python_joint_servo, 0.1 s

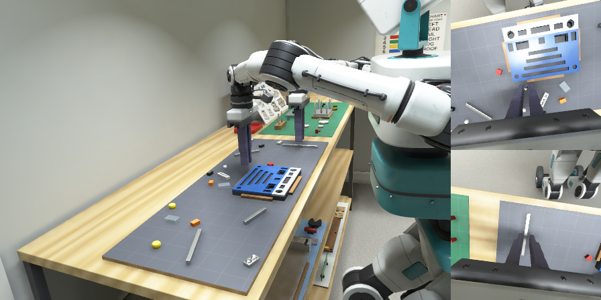R joints 86 81 -74 125 96 -100 54, 346 -351 48, 1 0 -100, 16 99 0, 19. L joints 110 -10 -111 58 -59 81 -128, 490 -88 54, 0 0 -100, 18 98 0, 13. Torso joints 228. Base. Camera 258 874 408, 28 -91 -31, -96 -27 -8
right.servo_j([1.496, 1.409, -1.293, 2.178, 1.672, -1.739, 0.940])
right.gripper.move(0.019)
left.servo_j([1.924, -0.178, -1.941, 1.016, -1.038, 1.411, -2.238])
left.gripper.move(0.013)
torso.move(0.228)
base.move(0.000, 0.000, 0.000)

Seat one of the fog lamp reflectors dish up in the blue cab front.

right.servo_j([1.497, 1.409, -1.293, 2.179, 1.672, -1.739, 0.941])
left.servo_j([1.977, -0.117, -1.903, 1.204, -1.047, 1.388, -2.233])
left.gripper.move(0.000)
